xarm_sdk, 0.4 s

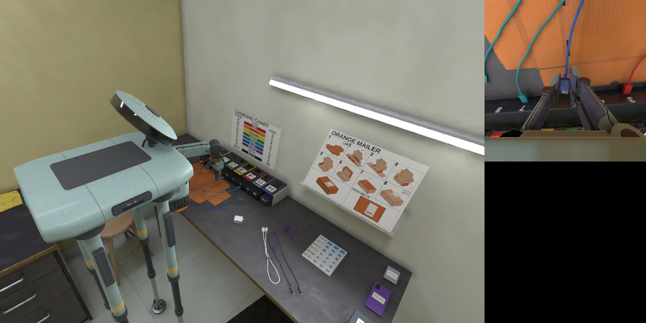R 664 193 825, 13 -2 -99, 13 99 0, 15. Base. Camera -204 -777 1808, 63 56 -55, 70 -71 8
arm.set_servo_cartesian([663.6, 193.0, 825.2, -179.8, 7.6, 172.7])
arm.set_gripper_position(108)
base.move(0.0, 0.0, 0.0)

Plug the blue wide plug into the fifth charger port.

arm.set_servo_cartesian([681.9, 204.0, 796.9, -180.0, 8.4, 180.3])
arm.set_gripper_position(0)
